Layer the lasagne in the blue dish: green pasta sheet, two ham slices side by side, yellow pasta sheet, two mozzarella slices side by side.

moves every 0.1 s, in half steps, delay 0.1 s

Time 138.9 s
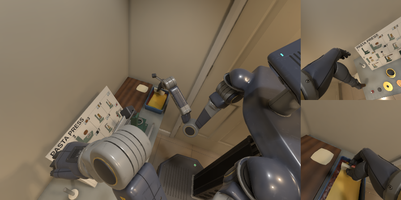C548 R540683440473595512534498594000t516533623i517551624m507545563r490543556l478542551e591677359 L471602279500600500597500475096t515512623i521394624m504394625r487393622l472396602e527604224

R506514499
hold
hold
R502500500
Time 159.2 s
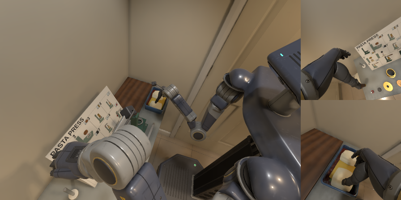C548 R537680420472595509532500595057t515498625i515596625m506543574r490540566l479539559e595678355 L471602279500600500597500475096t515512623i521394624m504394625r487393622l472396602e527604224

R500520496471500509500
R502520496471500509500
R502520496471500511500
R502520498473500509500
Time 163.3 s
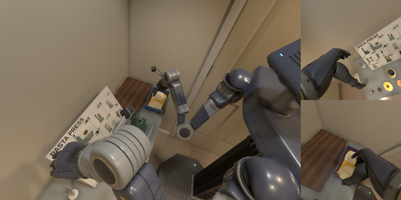C548 R528659418467594494532517593057t515498625i515596626m506543574r490540566l479539559e564656344 L471602279500600500597500475096t515512623i521394624m504394625r487393622l472396602e527604224

R469462509510500497500e474476505
R479474508508500499500
R490486505
hold
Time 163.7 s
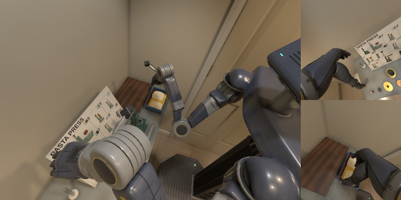C548 R521651420469595500532510594057t515498625i515596626m506543574r490540566l479539559e560652345 L471602279500600500597500475096t515512623i521394624m504394625r487393622l472396602e527604224

R502500500500500500500
hold
R502500502
hold
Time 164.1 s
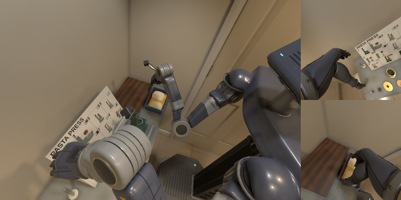C548 R521651420469595501532510594057t515498625i515596626m506543574r490540566l479539559e560652345 L471602279500600500597500475096t515512623i521394624m504394625r487393622l472396602e527604224

hold
hold
hold
hold
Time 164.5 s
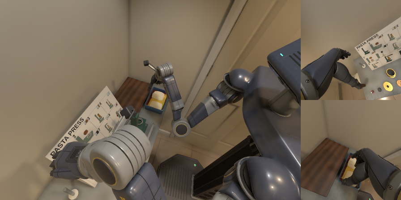C548 R521651420469595500532510594057t515498625i515596626m506543574r490540566l479539559e560652345 L471602279500600500597500475096t515512623i521394624m504394625r487393622l472396602e527604224

hold
hold
hold
hold
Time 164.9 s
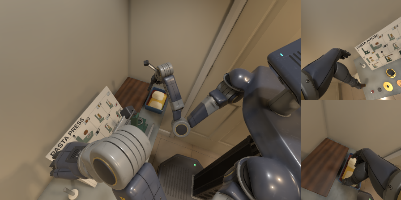C548 R521651420469595500532510594057t515498625i515596626m506543574r490540566l479539559e560652345 L471602279500600500597500475096t515512623i521394624m504394625r487393622l472396602e527604224

done
